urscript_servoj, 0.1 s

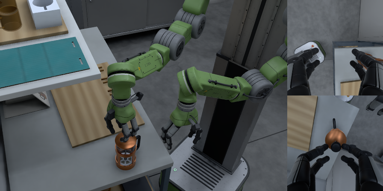R joints -9 24 53 32 128 138 50, 620 -117 1042, 0 0 -100, 8 100 0, 33, tips 19 -24 147, 18 24 147, -18 24 146, -18 -24 146. L joints -28 -11 55 73 111 147 -64, 473 36 988, 14 10 -98, 87 -49 8, 86, tips 18 51 146, 18 -51 147, -18 -51 147, -18 51 147. Torso joints 805. Base. Camera 1134 373 1901, -57 -44 -69, -65 76 4
servoj([-0.1503, 0.4223, 0.9166, 0.5506, 2.2257, 2.4079, 0.8808]) # right
rq_move(189) # right
set_thumb([0.019, -0.024, 0.147]) # right
set_index([0.018, 0.024, 0.147]) # right
set_middle([-0.018, 0.024, 0.146]) # right
set_ring([-0.018, -0.024, 0.146]) # right
servoj([-0.4846, -0.1845, 0.9517, 1.2769, 1.9423, 2.5590, -1.1240]) # left
rq_move(82) # left
set_thumb([0.018, 0.051, 0.146]) # left
set_index([0.018, -0.051, 0.147]) # left
set_middle([-0.018, -0.051, 0.147]) # left
set_ring([-0.018, 0.051, 0.147]) # left
set_torso([0.805])
set_base([0.000, 0.000, 0.0000])

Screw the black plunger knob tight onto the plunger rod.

servoj([-0.1682, 0.4120, 0.9980, 0.4440, 2.2656, 2.3482, 0.4376]) # right
set_thumb([0.019, -0.025, 0.147]) # right
set_index([0.018, 0.025, 0.147]) # right
set_middle([-0.018, 0.023, 0.146]) # right
set_ring([-0.018, -0.023, 0.146]) # right
servoj([-0.5031, -0.1264, 0.8436, 1.3596, 1.9936, 2.5225, -0.8641]) # left
rq_move(81) # left
set_base([0.000, 0.000, 0.0002])
